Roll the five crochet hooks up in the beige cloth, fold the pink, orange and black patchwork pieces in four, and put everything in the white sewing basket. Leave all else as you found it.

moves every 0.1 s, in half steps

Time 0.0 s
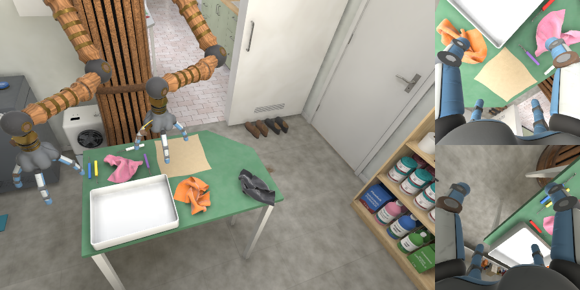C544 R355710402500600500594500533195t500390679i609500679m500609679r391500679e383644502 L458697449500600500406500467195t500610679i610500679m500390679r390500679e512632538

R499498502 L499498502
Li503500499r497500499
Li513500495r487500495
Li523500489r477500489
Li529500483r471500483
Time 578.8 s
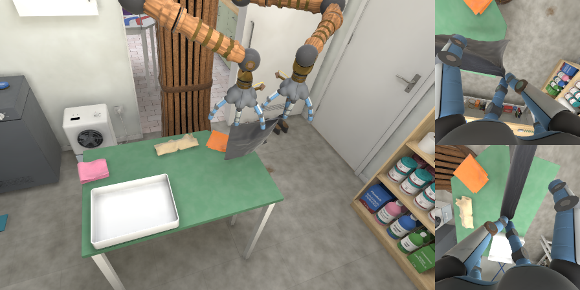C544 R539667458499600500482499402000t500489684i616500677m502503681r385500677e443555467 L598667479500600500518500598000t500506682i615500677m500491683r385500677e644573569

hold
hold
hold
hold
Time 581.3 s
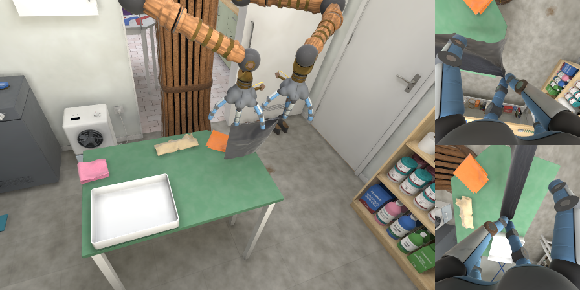C544 R539667458499600500482499402000t500489684i616500677m502503681r385500677e443555467 L598667479500600500518500598000t500506682i615500677m500491683r385500677e644573569

hold
hold
R498498501500498500500 L498498501500504500500
R498498499500496500500 L498500499500510500500
R499500496500492500500 L498500494500518500500e495500489
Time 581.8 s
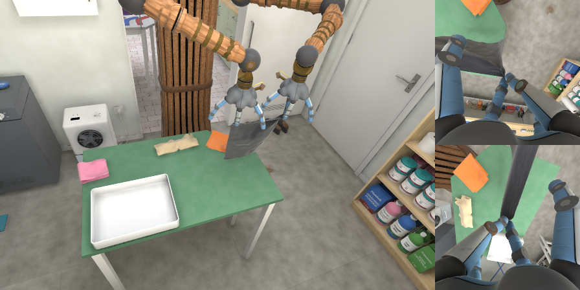C544 R539667458499600500483500401000t500489684i616500677m502503681r385500677e443555467 L598667478500600500522500598000t500506682i615500677m500491683r385500677e644573569

R500502492500488500500 L500500492500524500500
R501502489500484500500 L500500492500530500500
R501502489500482500500 L499502490500534500500
R502502491500482500500 L501500489499536498500
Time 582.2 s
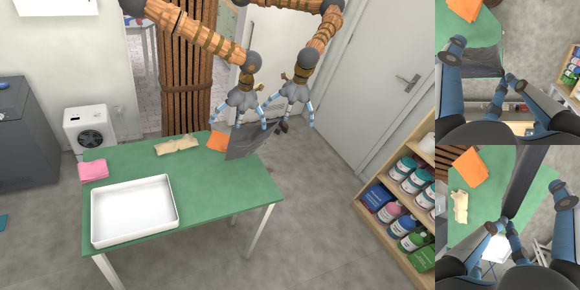C544 R540668455499600500497500400000t500489684i616500677m502503681r385500677e444557466 L599668475500600501546500589000t500506682i615500677m500491683r385500677e643574568

R501500489499482498500 L501500489499536498500e491502482
R501500489499482498500e510508499 L501500489500536500500
R501500489500482500500e512512499 L501500487500536500500
R503500489500482500500e514516498 L501500489500536500500
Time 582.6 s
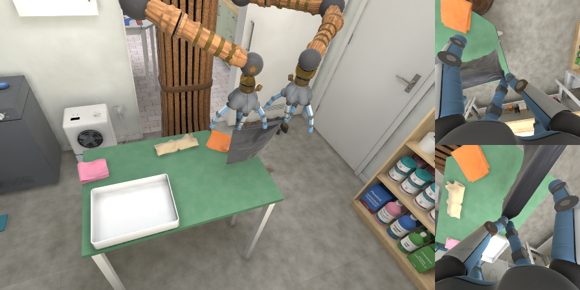C544 R541668453500600500509500400000t500489683i616500677m502503681r385500677e444559466 L600668473500600501566499575000t500506682i615500677m500492683r385500677e642574565

R501504489500484500500 L501502489500536500500
R501502489498482499500 L501500489498536501500
R501500489498482499500 L499502490498536501500
R501500489500482500500 L499502490499536498500
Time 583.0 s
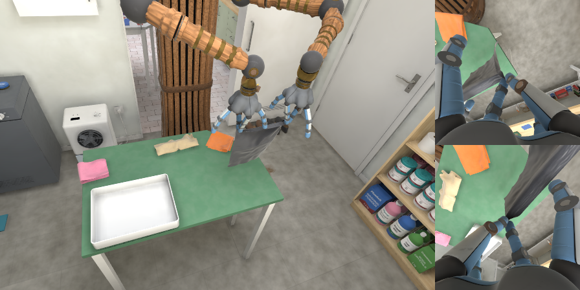C544 R542669449500600500524500403000t500489683i616500677m502503681r385500677e445561466 L601669470500600500586500551000t500506682i615500677m500492683r385500677e641576564

R501500489500482500500 L501500487499536498500
R501502489500482500500 L503500487500536500500e491508484
R503502489500482500500 L501502489500536500500e492502486
R503504489500482500500 L501502489499536498500
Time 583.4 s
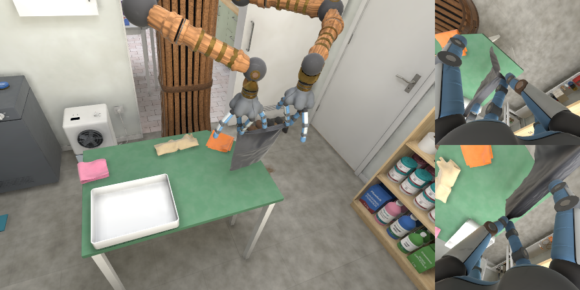C544 R543670446499600500537500407000t500489683i616500677m502503681r385500677e446563466 L602670467500600500597500526000t500506682i615500677m500492683r385500677e640576562

R501504489500482500500 L501502489499536498500
R499502490499482498500 L501502489500536500500
R501502489498482499500 L501502489500536500500
R501502489498482501500e517510502 L501502489500536500500
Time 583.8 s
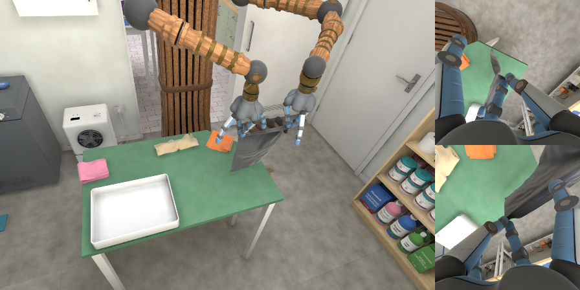C544 R544671444500600500548500412000t500489683i616500677m502503680r385500677e447566465 L602671464500600501600500501000t500506682i615500677m500492683r385500677e639578560

R501502489500482500500 L501502489498536501500
R501502489500482500500 L504502491498536501500e492508486
R501504489500482500500 L504502491499536498500e488502480
R501502489500482500500 L501502489499536498500e488506480
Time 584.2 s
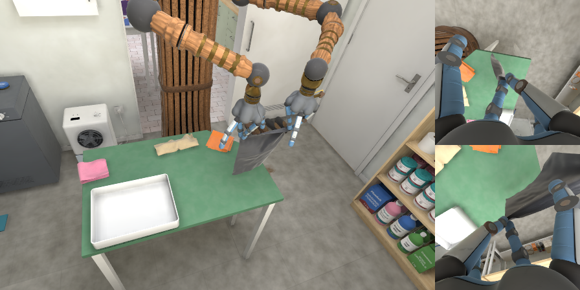C544 R546672441499600500561501421000t500489683i616500677m502503680r385500677e449567465 L604672461500600500595500470000t500506682i615500677m499492683r385500677e638579558

R499502488500482500500 L501502487500536500500e489512482
R501502487498482499500 L503502489500536500500e491510482
R501504489498482499500 L502502491499534498500
R499502490500484500500t500526486 L502500491499532498500
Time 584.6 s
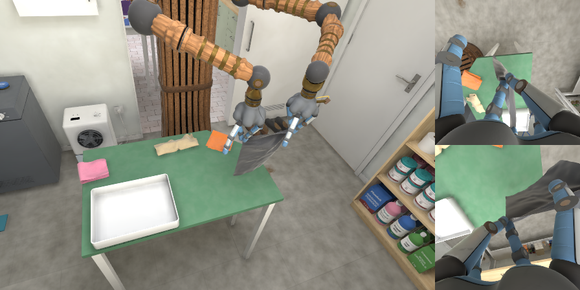C544 R546673438500600500572500430000t500489683i616500677m502503680r385500677e450570465 L605673459500600500584500446000t500506682i615500677m499492683r385500677e637580556

R500500492500486500500 L502500493500528500500
R499500496500490500500 L501500496500520500500
R497500497 L499500498499512498500
R496498499498498501500
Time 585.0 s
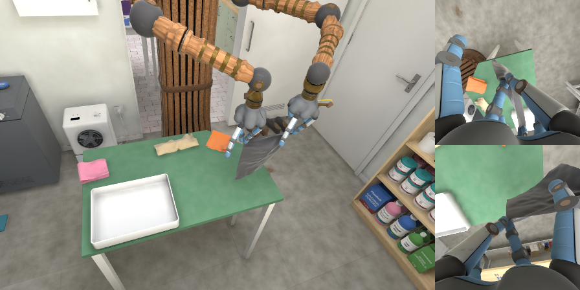C544 R547673437500600500576500435000t500490684i616500677m502503681r385500677e450571465 L605673457500600501576500435000t500506682i615500677m498492683r385500677e636581555

hold
hold
Rm498474484
hold
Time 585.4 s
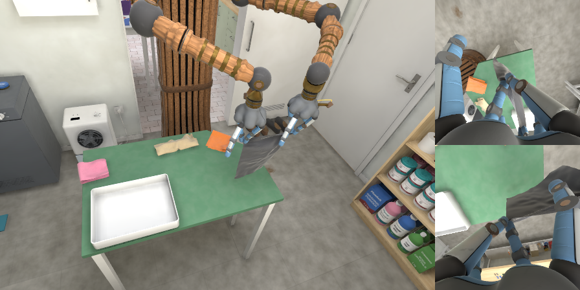C544 R547673437500600500576500435000t500490684i616500677m502503681r385500677e450571465 L605673457500600500576500435000t500506682i615500677m498492683r385500677e636581555

hold
hold
L499496502500500500500
hold
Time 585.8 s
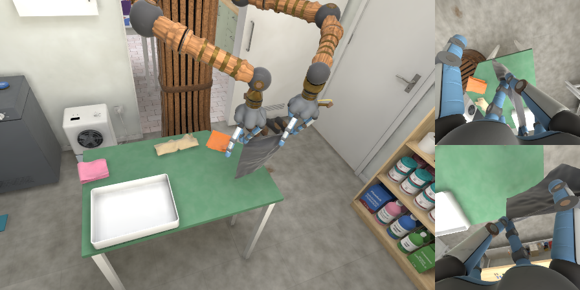C544 R547673437500600500576500435000t500490684i616500677m502503681r385500677e450571465 L605673457500600500576500435000t500506682i615500677m498492683r385500677e636581555

L499498502
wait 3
R498500501 L498500501
R498504499 L498502499
R501508496 L499508496
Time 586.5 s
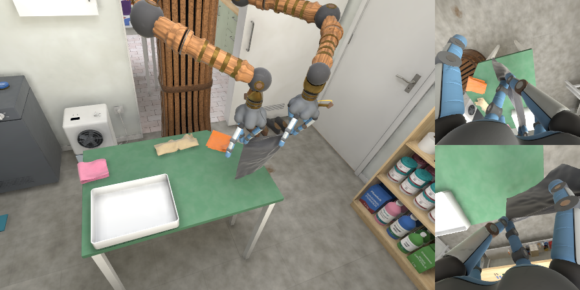C544 R547674436500600500576500435000t500490684i616500677m502503681r385500677e451572466 L605674457500600500576500435000t500506682i615500677m498492683r385500677e636581555

R502510493 L500512494
R504514491 L502516491
R506516490e524520504 L503518489e486512479
R506518492e526518505 L501520489
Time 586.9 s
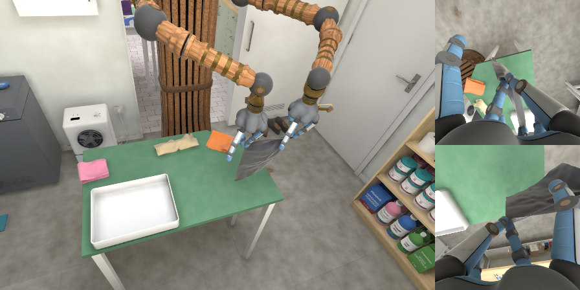C544 R549677434499600500576500435000t500489684i616500677m502503681r385500677e454574466 L606678454500600501576501435000t500506682i615500677m498492683r385500677e635584553

R506516492 L499518490
R503516497 L498518494
R500516500 L498518499
R495518505 L495520505
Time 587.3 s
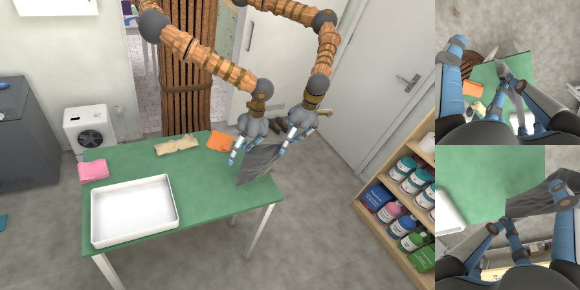C544 R550681433499600500576500435000t500489684i616500677m502503681r385500677e456577466 L607682453500600501576500435000t500506682i615500677m499492683r385500677e633586551

R494520510 L494520510
R493518512 L493518512
R492516517 L492516515
R491516521 L491516521e501508502
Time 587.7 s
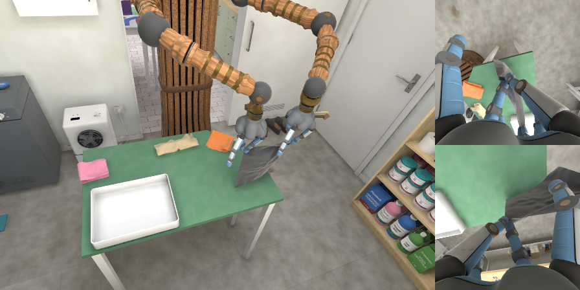C544 R549686435499600499576500435000t500489684i616500677m502503681r385500677e455579466 L606687455500600500576500435000t500506682i615500677m499492683r385500677e634589552

R488514526 L489516528e504504507
R486512531 L486514533
R484512533e495504497 L484512533
R485514535502500499500e497504497 L485512535
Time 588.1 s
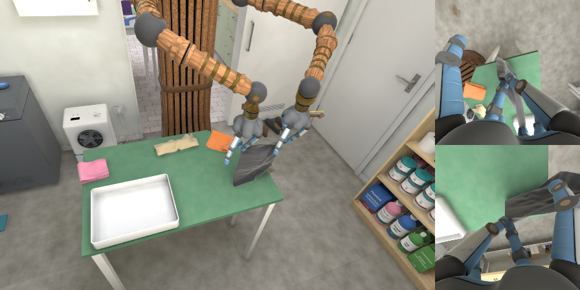C544 R547689441499600499576500435000t500489684i616500677m502503681r385500677e453579466 L604691461500600500576500435000t500506682i615500677m499492683r385500677e636589556

R485514535 L485512535
R485514535 L485514537
R485516537 L487516537
R485518537 L485518537
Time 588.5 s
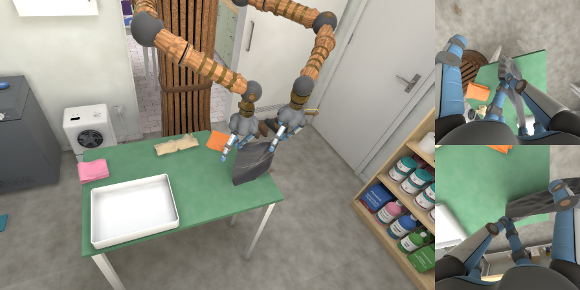C544 R545693449500600500576500435000t500489684i616500677m502503681r385500677e450580465 L601694469500600500576500435000t500506682i615500677m499492683r385500677e639591561

R485520537e498506499 L485520537
R484522540 L483522538
R484524540 L484522540e506508513
R483524538 L486522539
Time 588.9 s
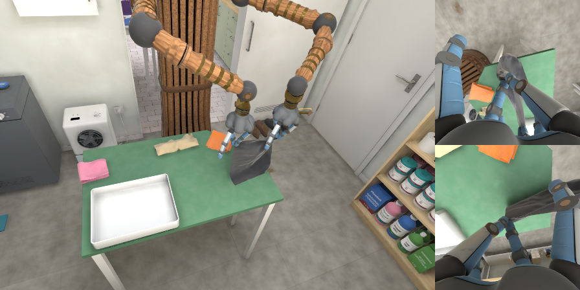C544 R542698457500600500576500435000t500489684i616500677m502503681r385500677e448580465 L598699477500600500576500435000t500506682i615500677m499492683r385500677e641593565

R483524538 L484522540
R484526540 L483524538
R484524540 L485524537
R484524540e504510501 L484524540
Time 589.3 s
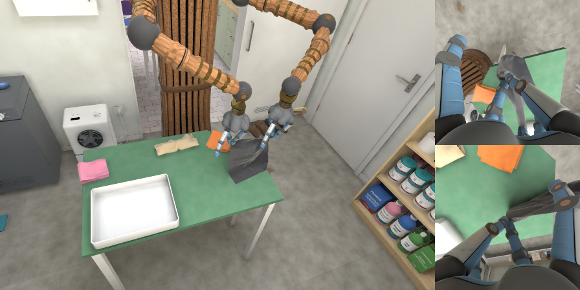C544 R539704465500600500576500435000t500489684i616500677m502503681r385500677e447583464 L595705485500600500576500435000t500506682i615500677m499492683r385500677e643596570

R484524540 L484522540
R484524540 L486522539
R483524538 L484524540
R483524538 L483524538e503512512
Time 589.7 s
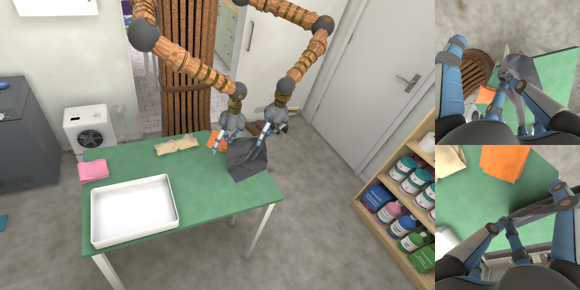C544 R536710473500600500576500435000t500489684i616500677m502503681r385500677e447585465 L592710493500600500576500435000t500506682i615500677m499492683r385500677e644599574

R483524538 L486524539
R487522535e509510502 L487520535
R487518530e509508502 L487516530
R491512521e502514501 L491510521
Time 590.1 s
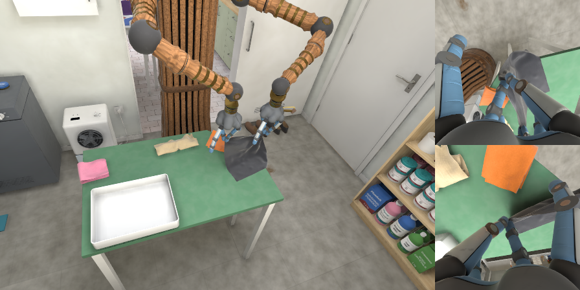C544 R533715480500600500576500435000t500489684i616500677m502503681r385500677e448586465 L590715500500600500576500435000t500506682i615500677m499492683r385500677e645601577

R493508512e502512501 L493506514
R493502506e504504501
Re504504501
hold
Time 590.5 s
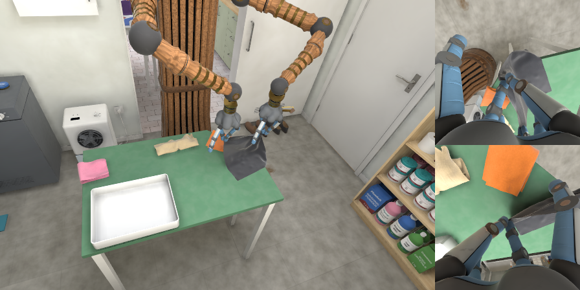C544 R532716482500600500576500435000t500489684i616500677m502503681r385500677e447587465 L589717502500600500576500435000t500506682i615500677m499492683r385500677e645602578

R499498502
hold
hold
hold
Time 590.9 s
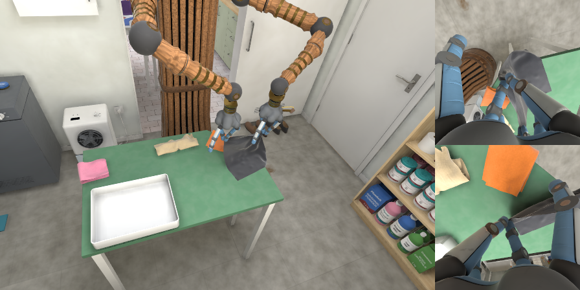C544 R533716482500600500576500435000t500489684i616500677m502503681r385500677e448587465 L589717502500600500576500435000t500506682i615500677m499492683r385500677e645602578

hold
hold
hold
R498496499 L498496499
R498492494500502500500 L500490494
